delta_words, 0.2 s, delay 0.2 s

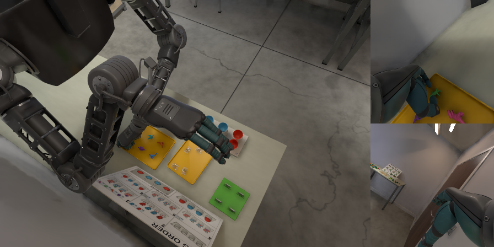R 7 474 195, 43 87 -26, 74 -50 -46, 96, tips 15 -12 123, 21 106 124, 4 106 125, -13 107 122. L -313 981 411, -3 100 4, 83 0 56, 13, tips 17 -27 106, 17 -67 107, 6 -44 71, -10 -40 64. Base. Camera 995, -6 89 45, 100 7 0

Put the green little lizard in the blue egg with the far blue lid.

R right 0t500500500 L left 2 down 16 away 1 tipaway 0 open 2t500501500i500500501m500500503r500500502 B500500500
